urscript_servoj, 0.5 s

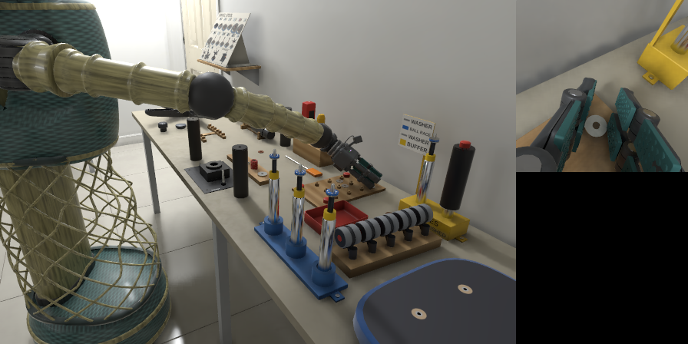R joints 84 9 65 59 34 62 104, 1074 -38 41, 77 -33 -54, -39 -92 0, 25. Torso joints 600. Base. Camera 755 -1142 561, -6 91 -42, 100 6 0
servoj([1.4645, 0.1558, 1.1314, 1.0268, 0.5957, 1.0858, 1.8093])
rq_move(198)
set_torso([0.600])
set_base([0.000, 0.000, 0.0000])

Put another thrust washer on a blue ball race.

servoj([1.4925, 0.1758, 1.1370, 1.0704, 0.6159, 1.1070, 1.7962])
rq_move(209)
set_base([0.000, 0.000, -0.0001])
